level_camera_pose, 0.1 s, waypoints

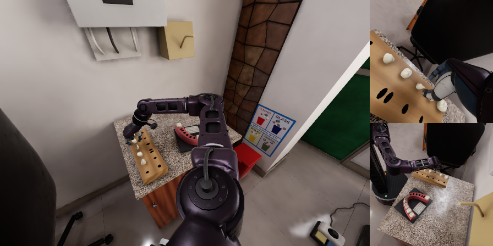R -243 451 408, -5 99 13, -85 3 -53, 16, tips 12 19 104, 13 59 106, 5 37 62, -8 34 56, -18 33 50. Base. Head -69 39. Camera 542, 0 63 78, 100 0 0
R439613352495599513415503447016t500500500i500500500m500500500r500500500l500500500 B500500500 E500500

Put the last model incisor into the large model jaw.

R439619352495599513415503447015t500501500i499499500 B500501501 E501500
